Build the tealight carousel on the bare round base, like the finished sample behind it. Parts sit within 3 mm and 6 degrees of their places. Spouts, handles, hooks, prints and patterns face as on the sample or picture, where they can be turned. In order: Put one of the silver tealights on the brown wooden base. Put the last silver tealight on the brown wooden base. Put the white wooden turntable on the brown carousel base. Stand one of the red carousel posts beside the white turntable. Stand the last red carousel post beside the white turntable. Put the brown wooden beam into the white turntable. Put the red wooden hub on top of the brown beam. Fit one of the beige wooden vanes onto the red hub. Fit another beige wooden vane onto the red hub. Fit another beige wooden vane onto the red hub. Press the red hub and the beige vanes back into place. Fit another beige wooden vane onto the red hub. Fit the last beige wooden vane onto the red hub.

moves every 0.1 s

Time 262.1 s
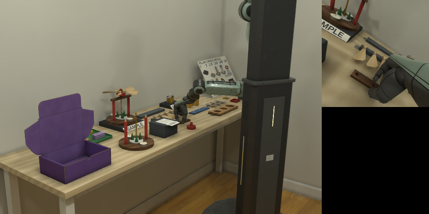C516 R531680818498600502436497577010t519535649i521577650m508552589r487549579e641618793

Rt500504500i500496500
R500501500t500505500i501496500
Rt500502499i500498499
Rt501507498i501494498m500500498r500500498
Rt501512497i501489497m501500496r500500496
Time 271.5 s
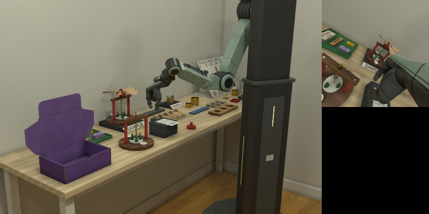C516 R492639748498600501437498578015t519532649i520580650m508552589r487548580e586611772

R539510534500495499500
R538510534500495499500
R538510533501496499500
R538510532501496499500
R537511533500496499500
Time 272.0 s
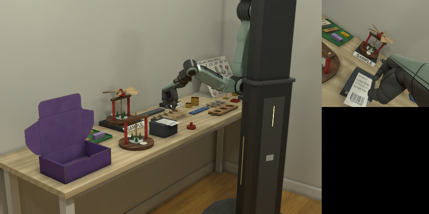C516 R514644766499600501431499572015t519532649i520580650m508552589r487548580e611619788

R537511533500496499500
R538512533500496499500
R537515532500496500500
R535519530500496500500
R533523528500496500500
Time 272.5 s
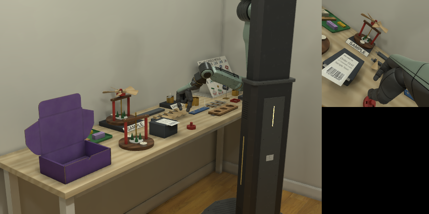C516 R536653786499600500424500565015t519532649i520580650m508552589r487548580e639618802

R528526524500496500500
R519527517
R511524509501499500500
R505518504
R501510501
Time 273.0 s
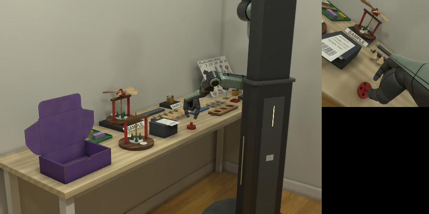C516 R546666794500600500421500562016t519532649i520580650m508552589r487548580e654613805

R500504500
hold
hold
R500503500
R499508501
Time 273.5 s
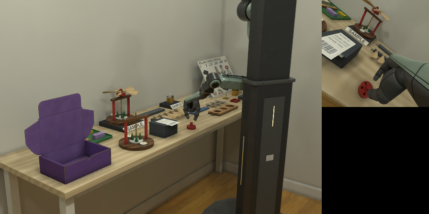C516 R546668794500600500421500562016t519532649i520580650m508552589r487548580e654613805

R499515501500500499500
R500519501
R500516500
R500510500
R500504500
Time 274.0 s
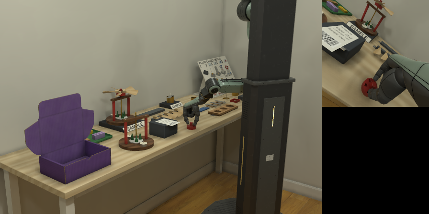C516 R546675794501600500421500562016t519532649i520580650m508552589r487548580e654614804

R500501500
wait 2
R500500501t500504500i500498500
Rt500507500i501494500
hold
Rt500506500i501494500
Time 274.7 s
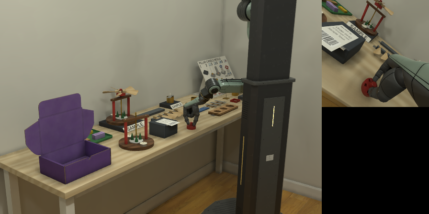C516 R545676795500600500421500562008t519537649i521576650m508552589r487548580e654614804

Rt500505500i500494500
Rt500505500i500495500
Rt500503500
Rt501504498i501496498
Rt501508497i502492497m500500497r500500497
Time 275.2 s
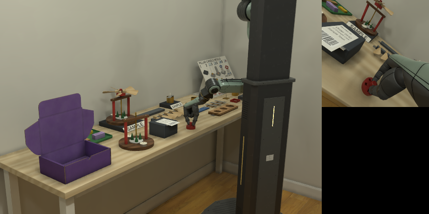C516 R546676795500600500421500562002t520541649i521572650m508553589r487548580e654614804

Rt501511496i502490496m500500496r500500496
Ri501490497
R500496500499500501500m500500496r500500496
R500489499m500500496
R498480498500500500500m500500496r500500497
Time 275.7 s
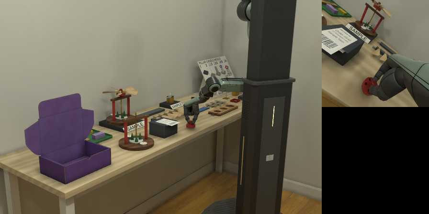C516 R546672794500600499422500562001t520542648i521571650m508553583r487548574e655613804

R495472495t501509498m500500496r500501497
R487465489
R480462483m500500496r500501497
R474465477500499499500
R470469474m500500497r500501497
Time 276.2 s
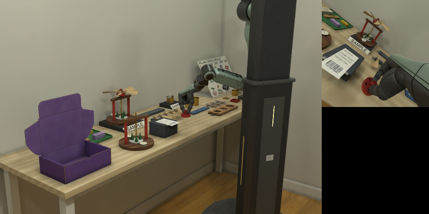C516 R536654786500600500421500561001t520542649i521571650m508553578r487550570e642617802

R467472472500499500500m500501498
R466476470500499500500
R465479469r500502499
R464481469500499500500
R464483468
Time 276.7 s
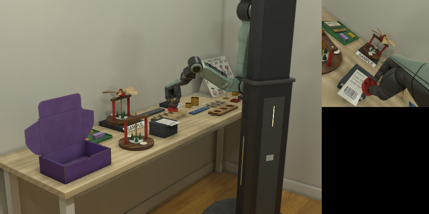C516 R516641769500600500420500560002t520542649i521571650m508554576r487552567e615619791

R464485468499499500500
R463486468
R463486469500499500500
R463486468
R464486468
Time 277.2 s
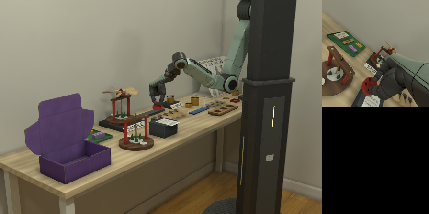C516 R495634751501600500419500559002t520542649i521571650m508554576r487552567e591614777

R464486468499499500500
R463486468
R463487469499499501500
R465490470
R470496474
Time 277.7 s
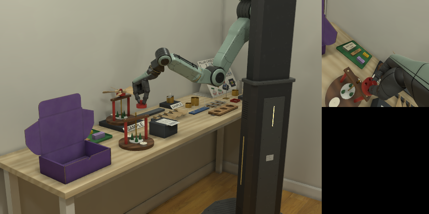C516 R475627733501600500419501558002t520542649i521571650m508554576r487552567e571601763

R476501479
R487506488
R496508496
R500506500
hold
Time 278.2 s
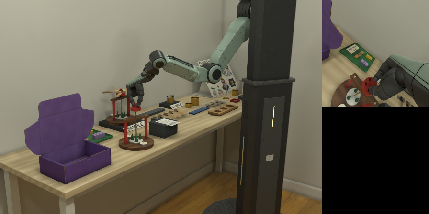C516 R470630729501600499419501558002t520542649i521571650m508554576r487552567e566596759

hold
hold
R500503501501499501500
R500506501
R501507501
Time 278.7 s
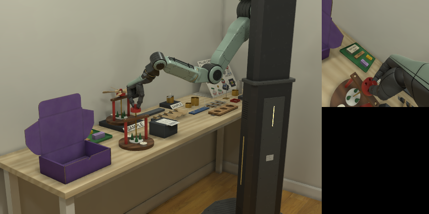C516 R470632729500600500418500557002t520542649i521571650m508554576r487552567e567597760

R500506501
R500505500
R500504500
hold
hold
hold
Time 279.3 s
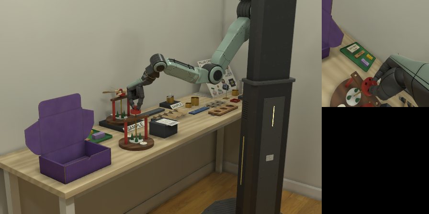C516 R470633729500600500418500557002t520542649i521571650m508554576r487552567e568598760

R500504500
R500508500
R501510500
R501511500
R500512500501500500500
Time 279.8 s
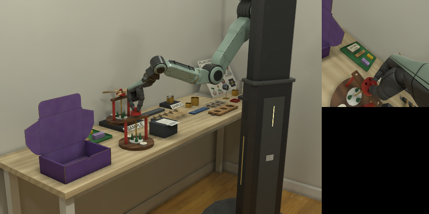C516 R470636729499600500418499557001t519542649i521571650m508554576r487552567e568598760

R500512500
R501513500
R501515501
R501512501
R501508501
